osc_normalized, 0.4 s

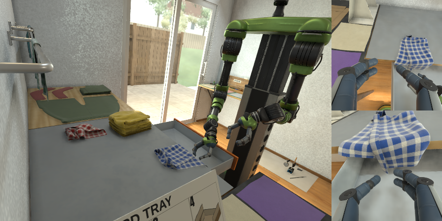R 496 8 782, 83 7 -56, 8 -100 0, 28, tips 0 -22 144, 12 23 146, -12 22 146. L 471 179 982, 74 0 -67, 0 -100 0, 40, tips 0 29 145, 12 -28 147, -12 -28 147. Base. Camera 1227 550 1382, -59 -72 -36, -80 59 12

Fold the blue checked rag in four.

[0.048, -0.021, -0.042, 0.023, -0.088, 0.275, 0.53, 0.000, 0.006, 0.001, 0.000, -0.012, 0.004, 0.000, -0.004, 0.004, 0.000, 0.000, 0.000, 0.000, 0.000, 0.000, 0.36, 0.000, 0.000, 0.000, 0.000, 0.000, 0.000, 0.000, 0.000, 0.000, 0.000, 0.000, 0.000]
